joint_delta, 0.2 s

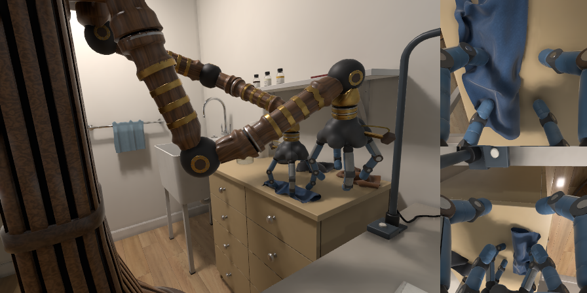R joints -5 15 33 109 5 -114 -158, 615 -408 269, 21 13 -97, -67 74 -5, 89, tips 0 -54 179, 54 0 179, 0 54 179, -54 0 179. L joints -7 72 -109 62 81 -65 -63, 640 -192 167, 0 0 -100, 72 69 0, 100, tips 0 60 179, 60 0 179, 0 -60 179, -60 0 179. Torso joints 464. Base. Camera 0 -781 494, 48 86 -18, 86 -50 -7

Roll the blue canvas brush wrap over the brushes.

Rt500500500i500500500m500500500r500500500 L499499501496500500497501t500500500i500500500m500500500r500500500 B500500500
